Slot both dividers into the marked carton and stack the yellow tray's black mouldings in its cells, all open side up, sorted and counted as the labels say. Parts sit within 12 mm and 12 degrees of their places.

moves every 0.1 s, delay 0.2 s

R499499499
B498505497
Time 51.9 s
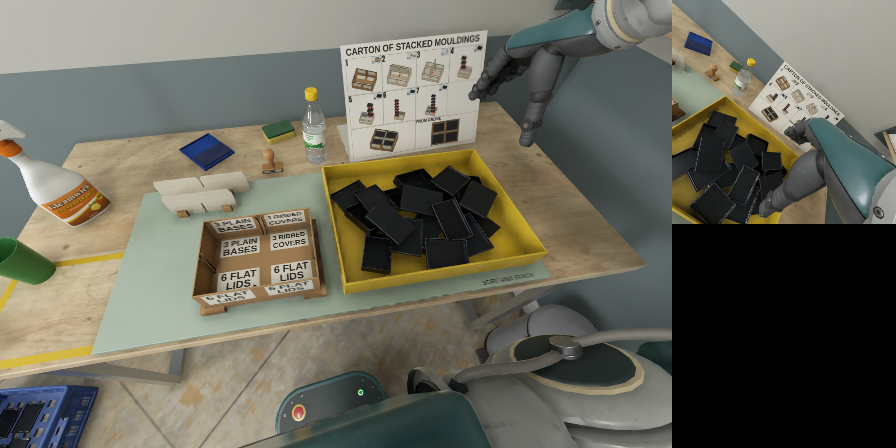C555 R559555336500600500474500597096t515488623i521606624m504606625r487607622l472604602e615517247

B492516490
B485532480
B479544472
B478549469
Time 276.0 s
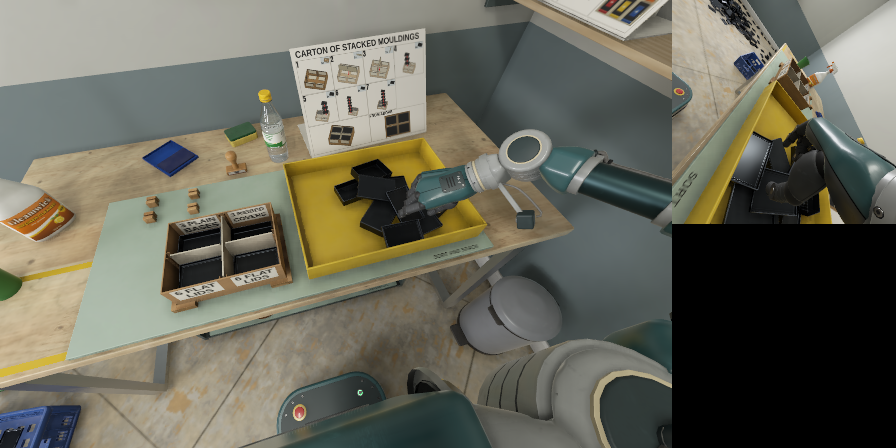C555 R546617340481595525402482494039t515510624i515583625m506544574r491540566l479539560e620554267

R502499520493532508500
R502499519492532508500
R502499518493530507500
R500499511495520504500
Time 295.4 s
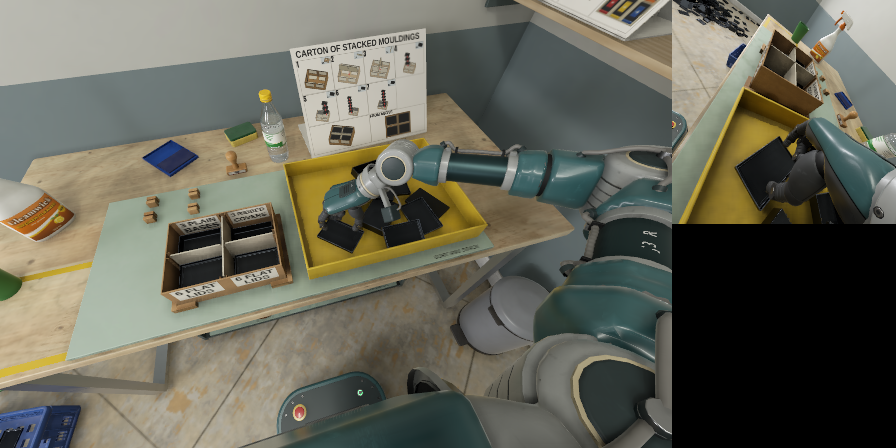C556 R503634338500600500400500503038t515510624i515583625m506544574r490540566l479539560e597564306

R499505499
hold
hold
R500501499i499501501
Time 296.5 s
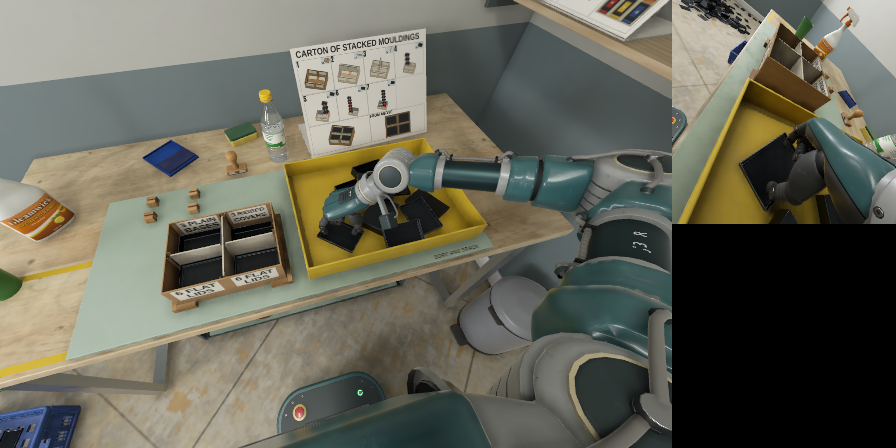C556 R503636338500600500400500503039t515510624i514584626m506544574r490540566l479539560e596565306

R499500499
hold
Ri501500500
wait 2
Rt498492501i499502501
Ri498508499
Rt499492500i498508499
Rt499491499i498508499
Rt498490499i499508499
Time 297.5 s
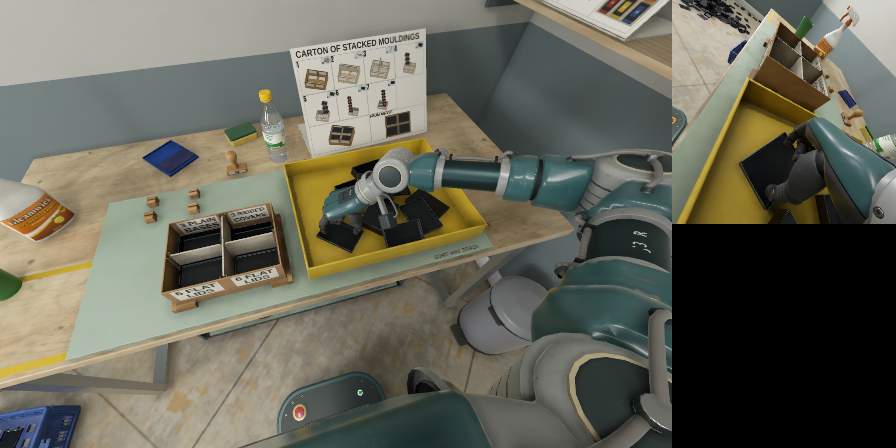C556 R503636338500600500400500503048t513503625i514588626m506544574r490540566l479539560e596565306

Ri500507499
Rt497489498i501508499
Rt497485496i502508499
Rt498489496i503507499
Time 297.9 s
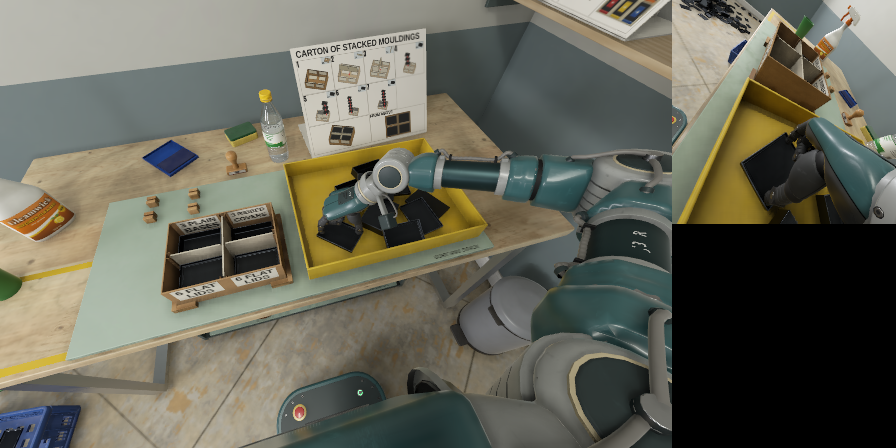C556 R503636338500600500400500503056t511498625i513593625m506544574r490540566l479539560e596565306

Rt500494498i504508499
Rt501497499
hold
hold
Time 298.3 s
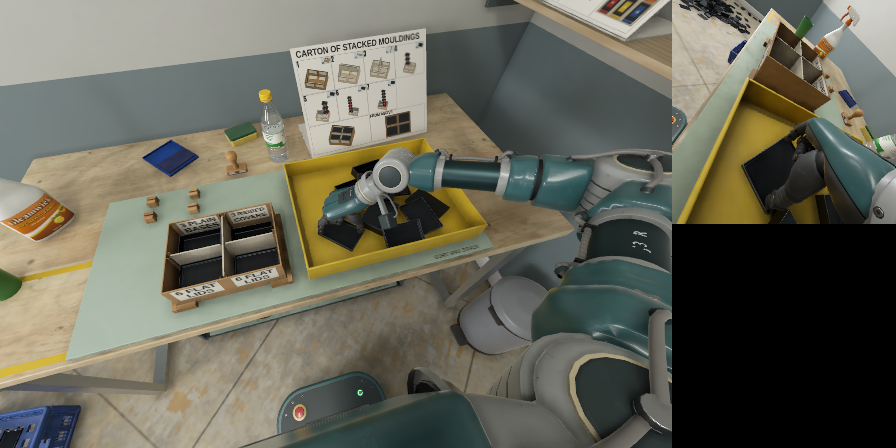C556 R503636338500600500400500503056t510498625i516593626m506544574r490540566l479539560e596565306

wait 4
Rt500497500i500504499
Rt500496500i500506499
Ri500507499
Rt500494499i500508498
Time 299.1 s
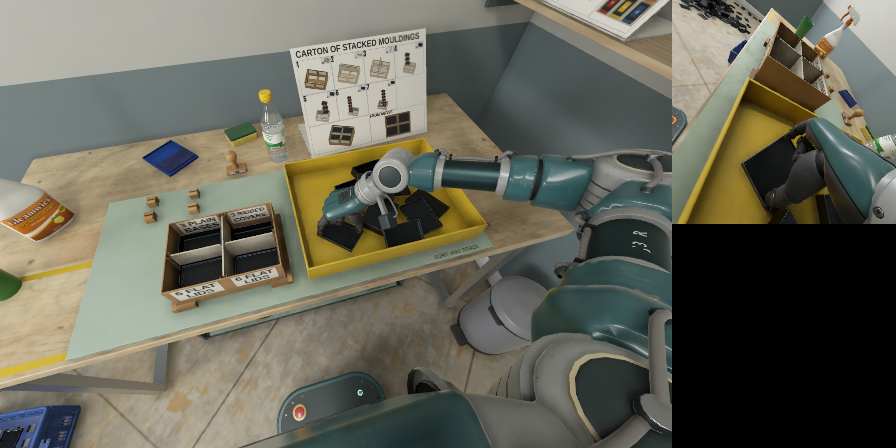C556 R503636338500600500400500503055t511500626i517595625m506544574r490540566l479539560e596565306

Rt499492498i500508498
Rt499496498i500508498
Rt500498499
hold
hold
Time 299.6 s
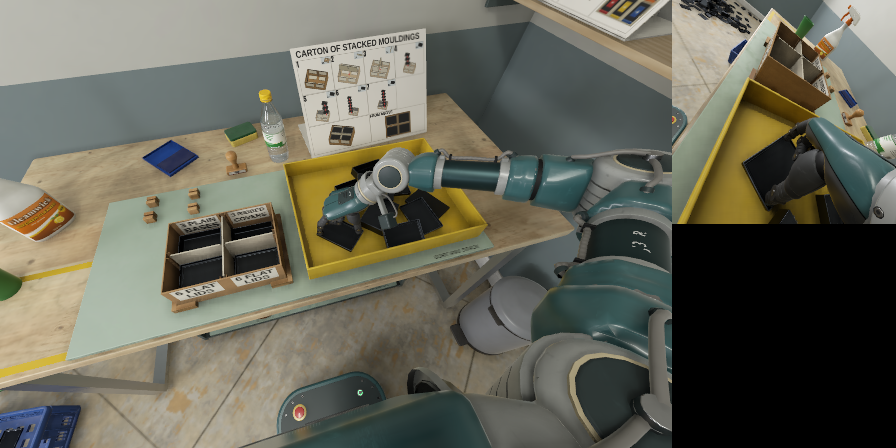C556 R503636338500600500400500503054t510501625i517596625m506544574r490540566l479539560e596565306

R499496499
R499493498e501495500
hold
R500497499
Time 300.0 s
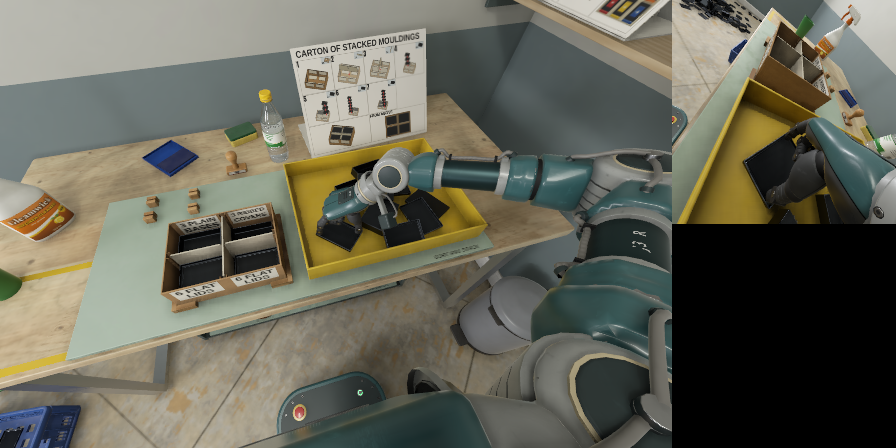C556 R503635338500600500400500503053t511503625i516598625m506544574r490540566l479539560e596564306

R500499499
hold
hold
hold
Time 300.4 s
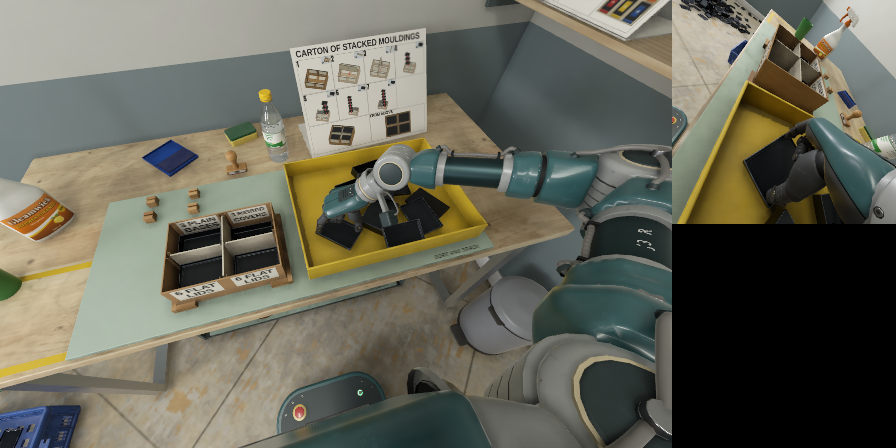C556 R503634338500600500400500503053t511503626i516598625m506544574r490540566l479539560e597564306

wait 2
R499480499500497500500
R499459499500493500500
R497445499500487500500
R492447496500483499500
R476459490500480499500e481488518
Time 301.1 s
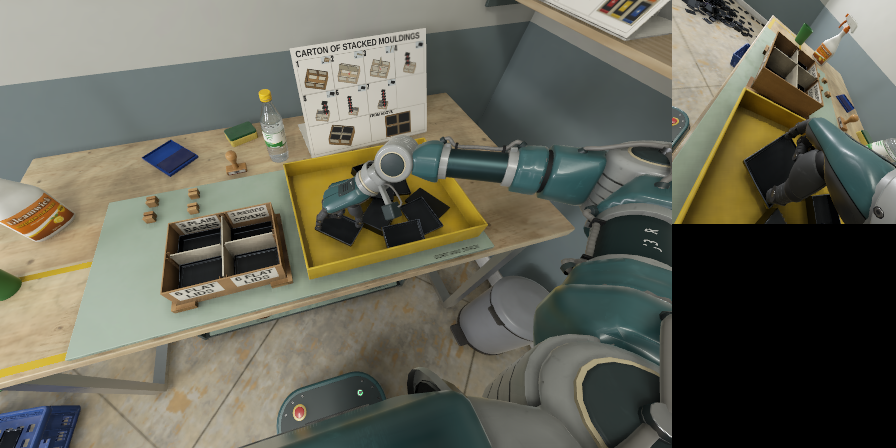C556 R503624338500600500400500497053t511503626i516598625m506544574r490540566l479539560e597560306

R460474484499479500500e468491527
R449489479499479500500
R447496478500480500500
R446499477500481500500
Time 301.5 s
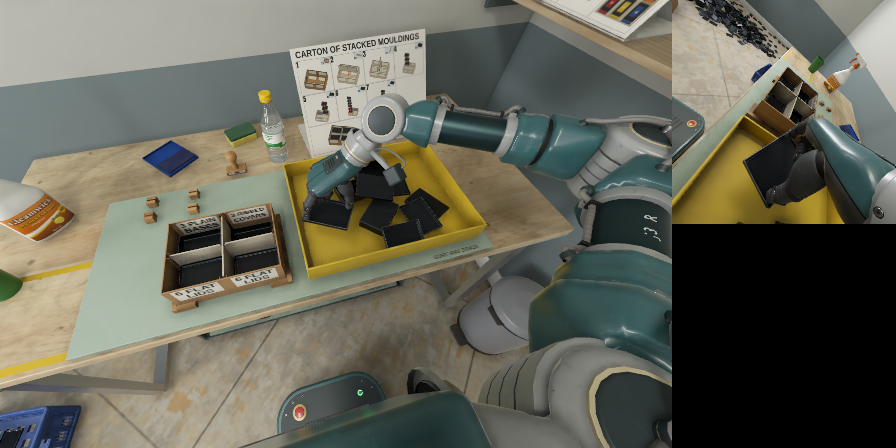C556 R492609334500600500405500469053t511503626i516598625m506544574r490540566l479539560e585556315

R446500477500482500500
R447500477500482500500e444501521
R448501477500483500500
R454507480500484500500
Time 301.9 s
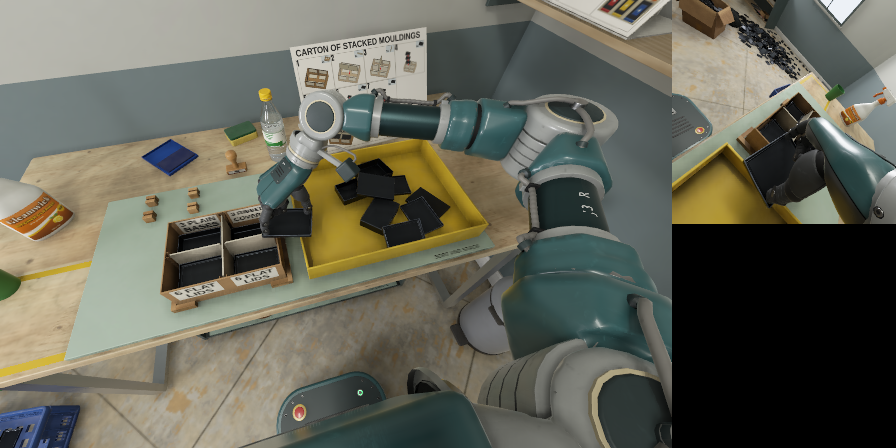C556 R471609325500600500416500445053t511503626i516598625m506544574r490540566l479539560e564558325

R463514483500485500500
R479511490500490501500
R492504495
hold
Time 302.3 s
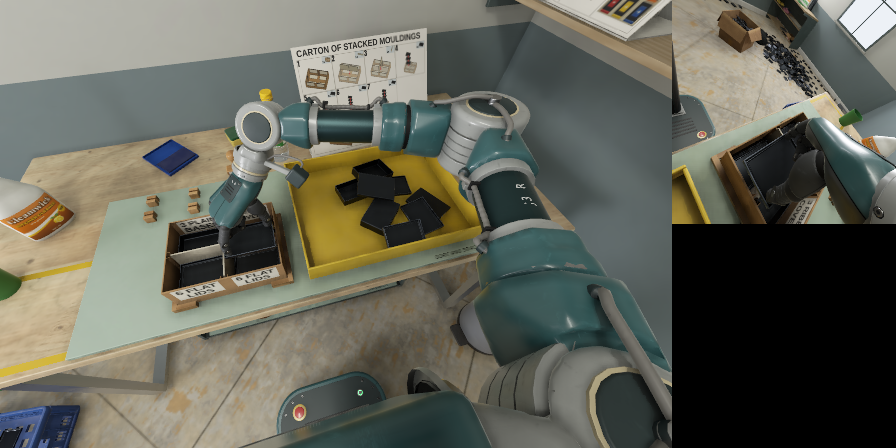C556 R454613318501600500430500428053t511503626i516598625m506544574r490540566l479539560e547561329

R500499499
hold
hold
hold
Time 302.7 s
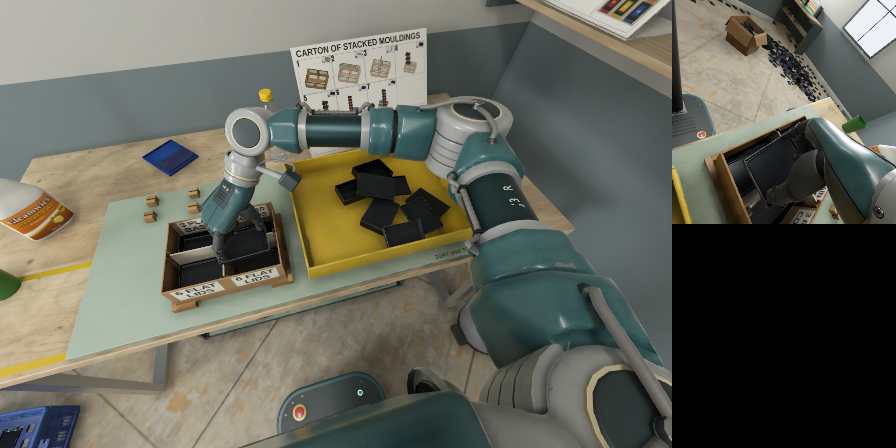C556 R454613318500600500431500427053t511503626i516598625m506544574r490540566l479539560e547561329

R499500499
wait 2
R500500499e498491501
Re497477502
Re496469502
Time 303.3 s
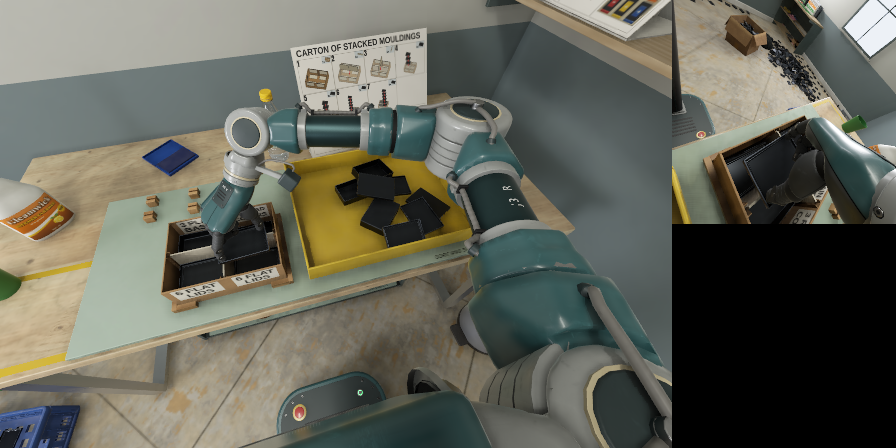C556 R454613318500600500431500427053t511503626i516598625m506544574r490540566l479539560e547561329

hold
hold
Re490465498
R500500500501500499500e487456498
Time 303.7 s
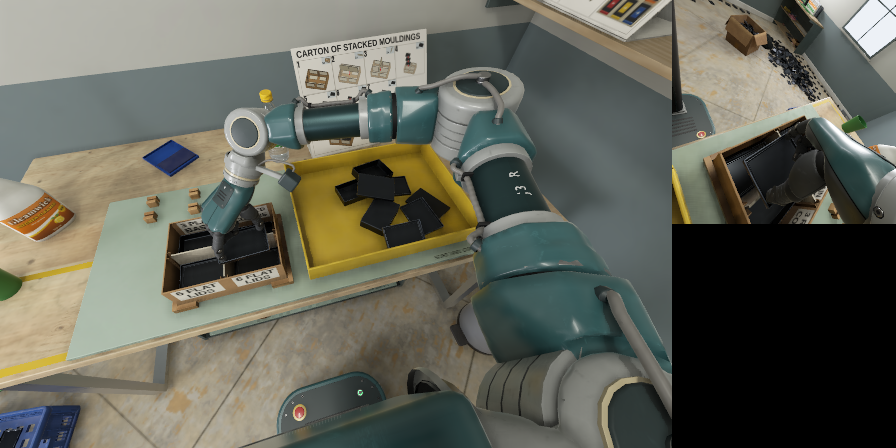C556 R454613318500600499431499427053t511503626i516598625m506544574r490540566l479539560e546553329

Re491471498
R500501498500500500500t499493499i500502500
Rt499489498
Rt498485496
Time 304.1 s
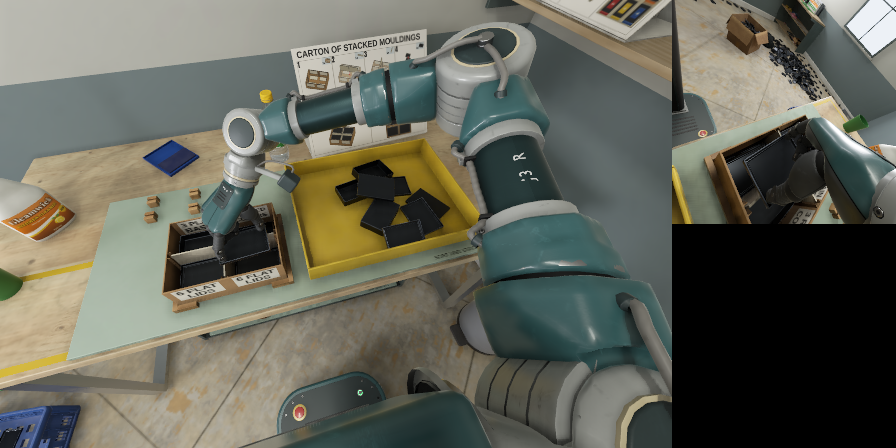C556 R454614318500600500431500428054t511502625i516597625m506544574r490540566l479539560e543541329

Rt498483495i501505499
Ri501508498
R502502494500502500500t499487497i501508499
R505505490500505500500
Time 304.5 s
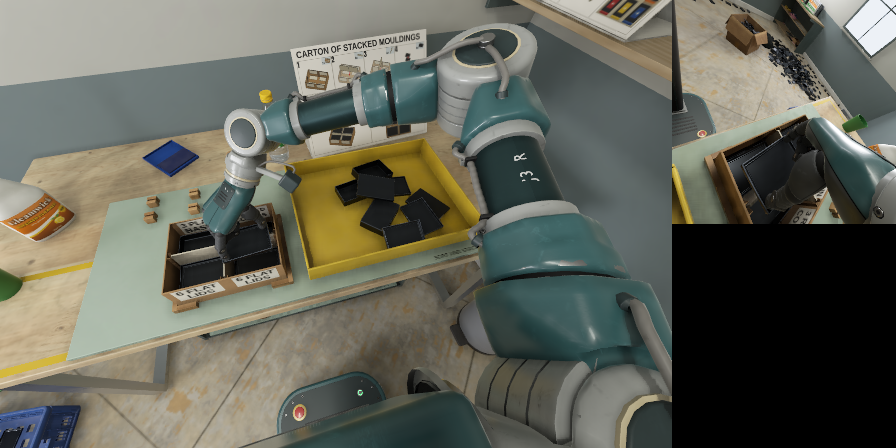C556 R454614318500600500431500428057t509496624i517591626m506544574r490540566l479539560e543542329

R506511490500505500500
R503516493500503500500e502503500
R501524497
R499527498
